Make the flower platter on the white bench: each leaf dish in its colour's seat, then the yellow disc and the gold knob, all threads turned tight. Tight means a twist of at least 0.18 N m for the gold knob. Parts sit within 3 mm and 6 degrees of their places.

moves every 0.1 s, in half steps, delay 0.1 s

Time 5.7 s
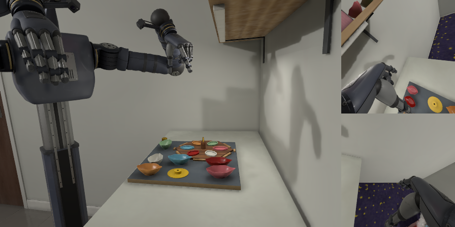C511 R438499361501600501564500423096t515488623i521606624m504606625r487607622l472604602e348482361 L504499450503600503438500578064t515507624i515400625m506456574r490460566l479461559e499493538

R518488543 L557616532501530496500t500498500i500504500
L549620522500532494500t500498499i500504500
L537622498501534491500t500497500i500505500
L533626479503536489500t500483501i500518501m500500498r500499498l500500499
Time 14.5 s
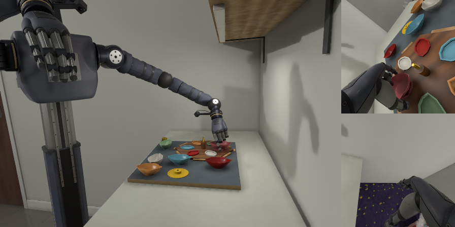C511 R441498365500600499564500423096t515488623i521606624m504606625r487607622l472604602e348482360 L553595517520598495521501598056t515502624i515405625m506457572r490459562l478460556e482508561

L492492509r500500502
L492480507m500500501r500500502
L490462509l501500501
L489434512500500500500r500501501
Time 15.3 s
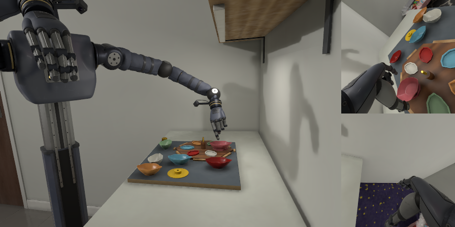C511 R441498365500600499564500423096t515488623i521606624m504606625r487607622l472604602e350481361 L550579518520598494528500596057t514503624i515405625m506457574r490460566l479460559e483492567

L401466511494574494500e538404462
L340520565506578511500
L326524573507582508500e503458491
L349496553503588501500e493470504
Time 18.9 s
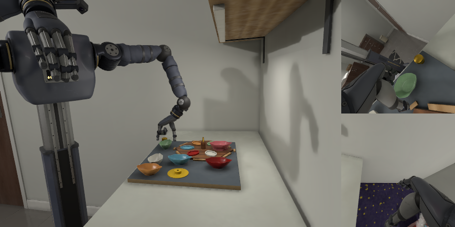C511 R442498366500600499564500423096t515488623i521606624m504606625r487607622l472604602e352481361 L484589539493598481595500467057t514503624i515405625m506457574r490460566l479460559e483473569

L497532503
L496540508500502500500t500494500i500506500e513544483
L498536507500502500500t500494500i500506500e513542483
L497522503t500494500i500506500e510530486
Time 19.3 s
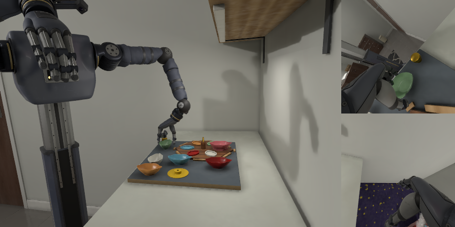C511 R441498366500600499564500423096t515488623i521606624m504606625r487607622l472604602e351481361 L484594540493598481594500466048t515497624i515411625m506457574r490460566l479460559e484477568

Lt500495500i500506500e507518489
Lt500495500i500506500
Lt500496500i500505500
Lt500496500i500505500
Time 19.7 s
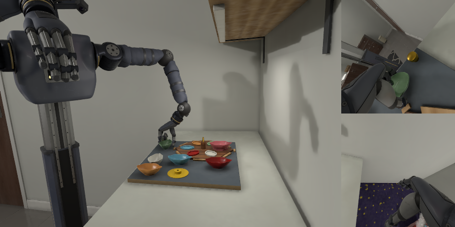C511 R441498366500600499564500423096t515488623i521606624m504606625r487607622l472604602e351481361 L484597541493598481594500466038t515491624i515418625m506457574r490460566l479460559e485479567

Lt500496500i500505500
Lt501496500i500505500
Lt501497500i501503500
Lt501493499i501507499m500500497r500500498l500500499
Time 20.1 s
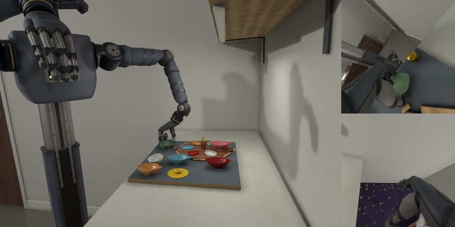C511 R442498366500600499564500423096t515488623i521606624m504606625r487607622l472604602e350481361 L484597540493598481594500466033t515488624i515423625m506457574r490460566l479460559e485479567

Lt500489499i501511498r500500497l500500497
Lm500500497
L496498499t500488499i501511499m500500497r500500497l501499498e504514494
L496486499m500500497r500500497l501499498e500504500
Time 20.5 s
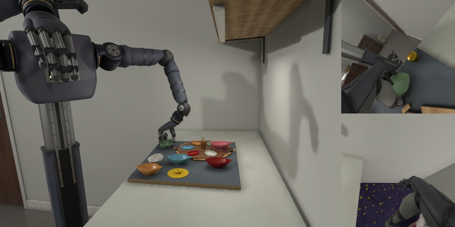C511 R441498366500600499564500423096t515488623i521606624m504606625r487607622l472604602e350481361 L484597540493598481594500466031t515486624i515424625m506456571r490460563l478460557e485479567

L496468501m500500497l501499498
L496438501m500500497r500500497l500500498
L498414501500496500500e469462533
L506416500500486500500m500500497r500499497l500500498e453490549
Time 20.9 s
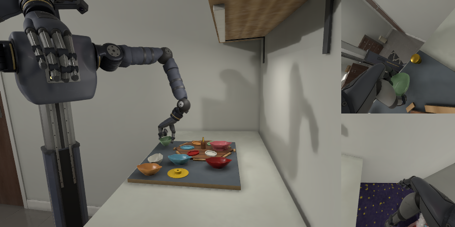C511 R442498366499600499564500423096t515488623i521606624m504606625r487607622l472604602e350482361 L484590540493598481594500466031t515486624i516424625m506456568r490460560l479459554e483473569

L516432499498474501500e439524560
L532456500498454501500m500500497r500499498l500499498e455536542
L547476497498434501500
L556492499498422501500
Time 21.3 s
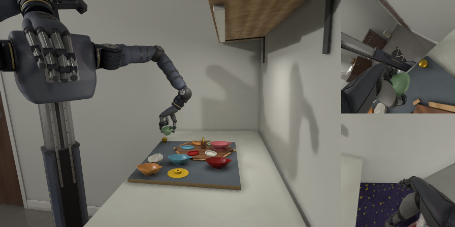C511 R441498365500600499564500423096t515488623i521606624m504606625r487607622l472604602e350481361 L488576540497598480599499483031t515486624i516424625m506456564r490459557l478459552e470472580

L563502499500418500500m500499499r500499499
L565502498499416498500
L564500496499416498500
L561498495499414498500
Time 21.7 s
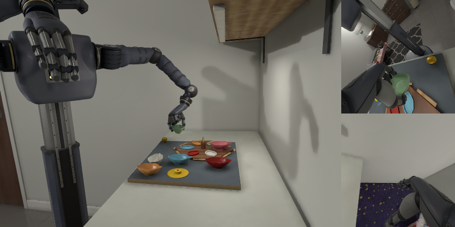C511 R442498366500600499564500423096t515488623i521606624m504606625r487607622l472604602e350481361 L502576540509598481591500541031t515486624i516424625m506456563r490458556l478459551e468473582

L561498495499414498500
L563496492499416498500
L561496488499416498500
L561496487499414498500e506524498
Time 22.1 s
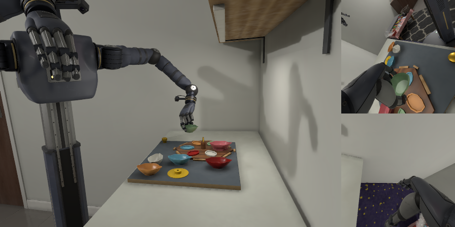C511 R442498367500600499564499423096t515488623i521606624m504606625r487607622l472604602e349482361 L517576541518598490550500587031t515486624i516424625m506455563r490458556l478459551e465473584

L560496485500414500500e503532501
L558494483502416499500e511532496
L555494480502416499500e528516483
L551494481502424499500e541506472
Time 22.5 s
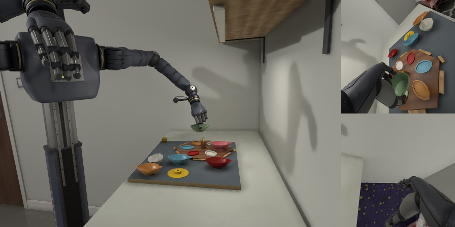C511 R442497367499600498564499423096t515488623i521606624m504606625r487607622l472604602e347482360 L531576541521598500496501600031t515486624i516424625m506455563r490458556l478459551e463475586

L546496485504434499500e552500464
L535498493504446499500
L522500495502464499500
L505506503503476501500
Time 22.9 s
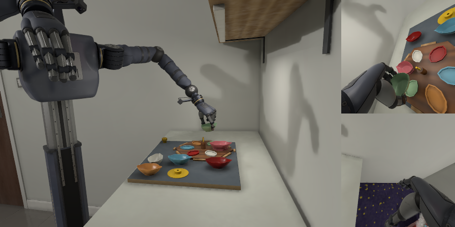C511 R441498365500600499564500423096t515488623i521606624m504606625r487607622l472604602e346482360 L545575538518598510444502582031t515486624i516424625m506455563r490458556l478459551e471469579

L498508507505480503500t502489499r499499500
L498512501504480501500
L501532489500484500500
L499554484498490501500
